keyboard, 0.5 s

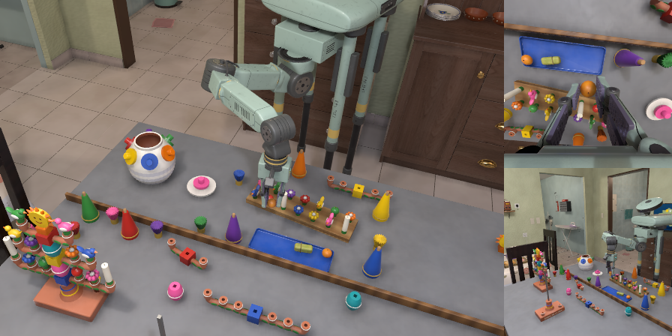R 87 925 911, 0 100 -3, -97 1 24, 27. Base. Camera 1085, 2 66 75, 100 -3 0

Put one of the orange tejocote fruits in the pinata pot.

> a110 r26 w78 q2 x2
